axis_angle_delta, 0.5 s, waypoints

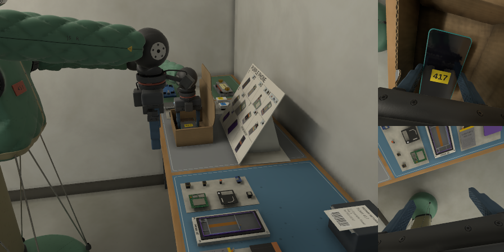R 650 -492 289, 0 0 -100, 0 -100 0, 110. L 764 96 44, 0 1 -100, 100 7 0, 71. Base. Camera 686 -1261 650, 5 91 -41, 100 -8 -4

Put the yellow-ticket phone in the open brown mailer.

right position: 0.0 0.0 0.0; rotation: -0.44 -0.88 0.17 0.1
left position: 0.0 -0.1 -2.7; rotation: -0.07 -0.85 -0.52 0.1; gripper: 8.2
base: 0.0 0.0 0.0
